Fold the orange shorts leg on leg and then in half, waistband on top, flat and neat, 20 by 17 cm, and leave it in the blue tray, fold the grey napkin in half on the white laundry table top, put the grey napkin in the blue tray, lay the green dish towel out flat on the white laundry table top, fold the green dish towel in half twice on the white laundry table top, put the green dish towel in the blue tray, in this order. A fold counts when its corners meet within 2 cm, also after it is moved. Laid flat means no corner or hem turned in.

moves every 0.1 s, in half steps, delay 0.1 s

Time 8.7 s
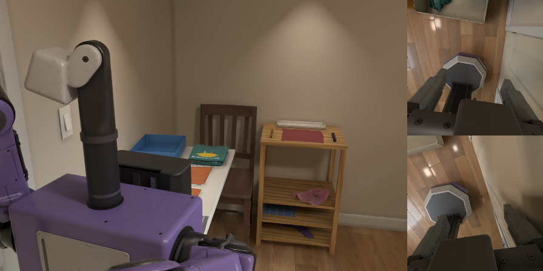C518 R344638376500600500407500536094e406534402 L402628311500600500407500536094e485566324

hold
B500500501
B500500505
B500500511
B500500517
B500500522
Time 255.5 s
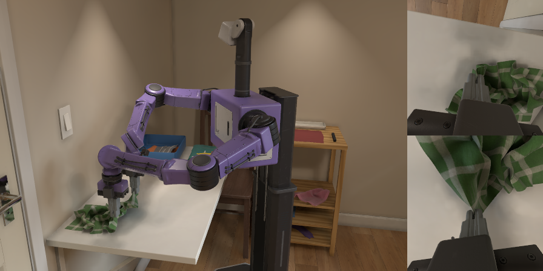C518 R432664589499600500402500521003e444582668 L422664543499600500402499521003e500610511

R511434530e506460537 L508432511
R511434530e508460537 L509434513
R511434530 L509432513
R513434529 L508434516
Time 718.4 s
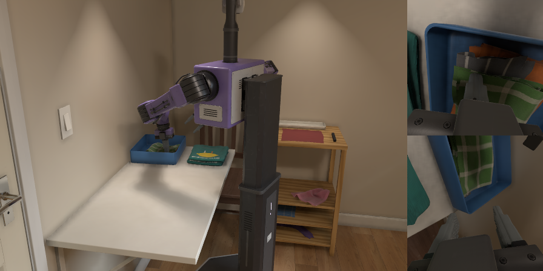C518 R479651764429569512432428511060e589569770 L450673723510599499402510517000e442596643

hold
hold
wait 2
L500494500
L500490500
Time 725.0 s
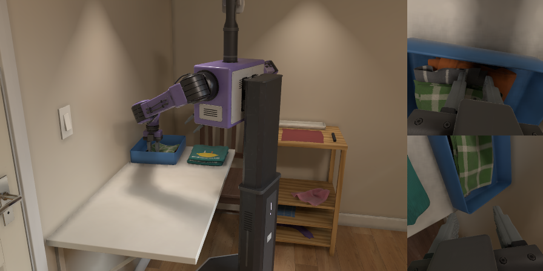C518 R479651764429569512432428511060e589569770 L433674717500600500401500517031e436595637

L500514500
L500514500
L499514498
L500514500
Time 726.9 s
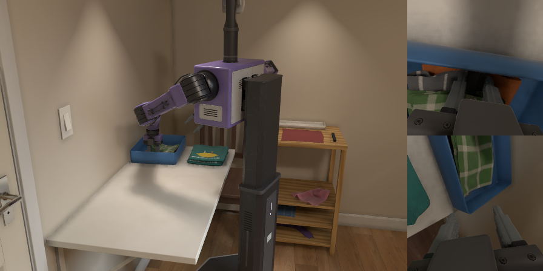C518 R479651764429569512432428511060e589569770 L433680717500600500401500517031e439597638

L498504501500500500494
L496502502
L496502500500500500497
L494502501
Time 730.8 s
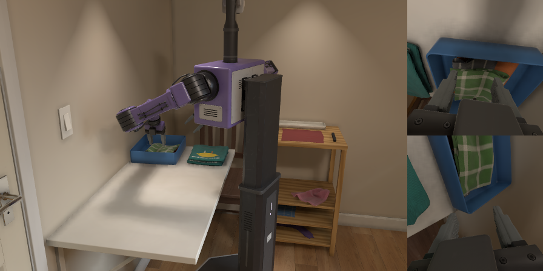C518 R479651764429569512432428511060e589569770 L440656708507594533402499522064e426595609

L505504459534500491500
L505504459534500491500
L506502461534500491504
L506502461534500491500
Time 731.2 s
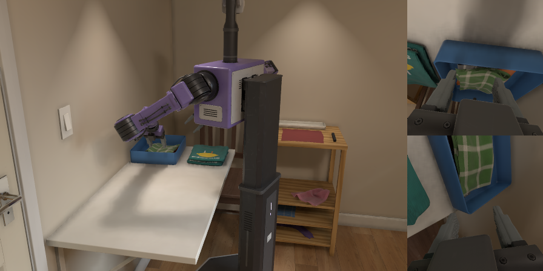C518 R479651764429569512432428511060e589569770 L441657701512585551403500522068e428599592

L508502460535500493500
L505502459535500493500e536506413
L507502458535500493505
L505506461534500491500
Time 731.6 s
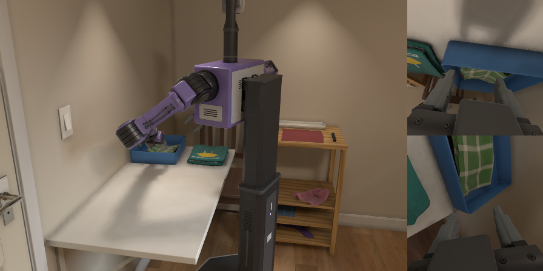C518 R479651764429569512432428511060e589569770 L442657695515573567403500522073e433601577

L504512464534500491500
L504516469532500492500
L502516470532500492505
L502516470532500492500
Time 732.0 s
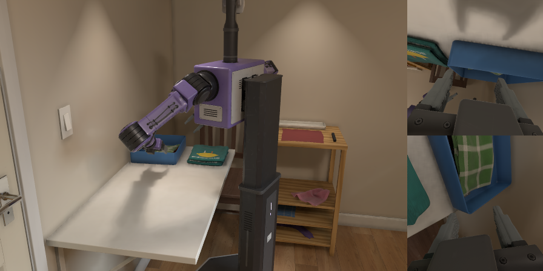C518 R479651764429569512432428511060e589569770 L443659688519558580403500523078e438600566

L499516469532500492500
L501518468532500492500
L502514470530500493500
L501510477523498497500
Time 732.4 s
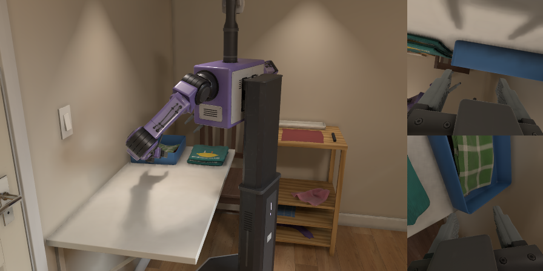C518 R479651764429569512432428511060e589569770 L443662683521541589403501523078e446603560

L501502488513498500503
hold
R500500500
hold
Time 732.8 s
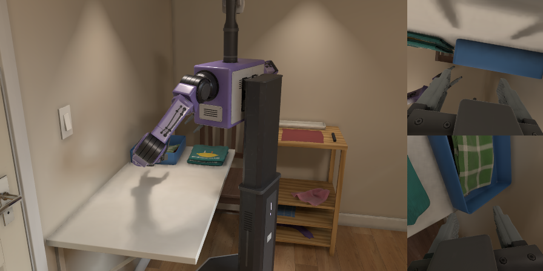C518 R479651764429569512432428511060e589569770 L444663681520534592402500522081e453608557

L500500500
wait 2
R503486501497500495511 L504482498494500501504
R506470499497500490522 L504462495489500501509
R508458498497500486500 L506446495486502503500
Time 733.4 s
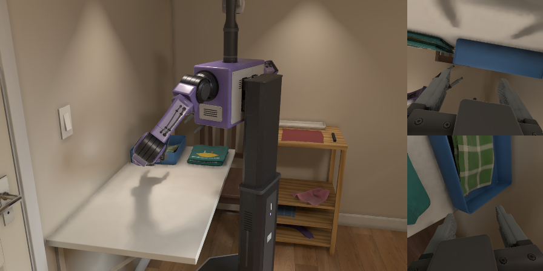C518 R480650764429570512431428512069e590569770 L444662681521535592402500522083e453607557

R510456497499500485512 L507444492486502503504
R510456497498500483500 L509444491484500504500
R510456497498500483500 L509442491484500504500
R510454497497500481500 L510440493481500503500
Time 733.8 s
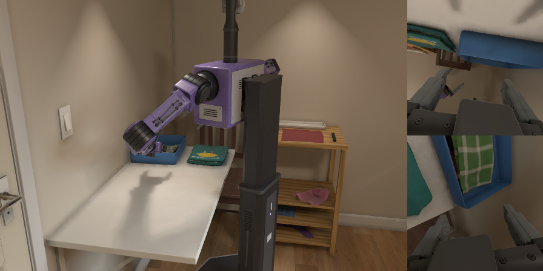C518 R481642764437577511424436513094e592566769 L445652679520544588403500522094e445596555

R510454497496500480500 L511438494481500503500
R510452497495500478500 L512436496480500504500
R512452496495500478500 L512436496478500505500
R512452496495498478500 L512436496476500506500
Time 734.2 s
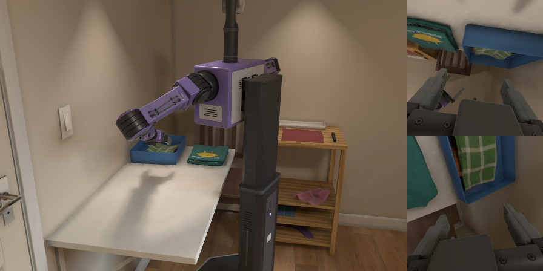C518 R483634764446584510417446514094e593565768 L447641678519554582403500523094e440585554

R512454496495498478500 L509442495478498505500
R508466498 L507458496484498504500
R504482498500500491500
hold
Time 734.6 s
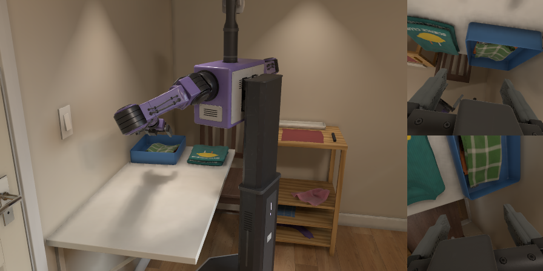C518 R485627763455589507412455515094e591564769 L448633678517563576402499522094e438581554

hold
hold
hold
hold
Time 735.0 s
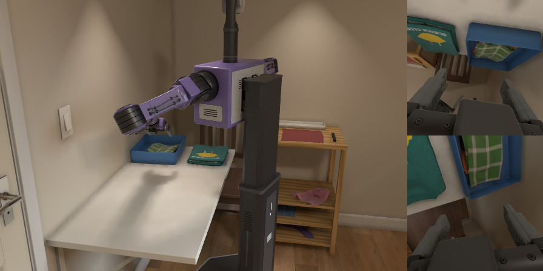C518 R485627763457590508411456515094e591564769 L448632678517564575402500522094e438580554

hold
hold
hold
hold
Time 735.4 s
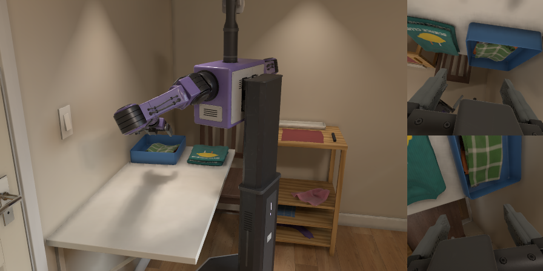C518 R485627763457590508411456515094e591564769 L449632678517564575402500522094e438580554

hold
hold
hold
hold
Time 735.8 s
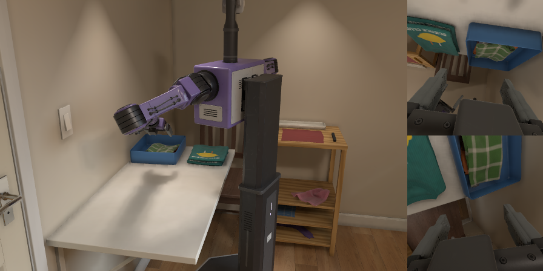C518 R485627763457590508411456515094e591564769 L448632678517564575402500522094e438580554

done
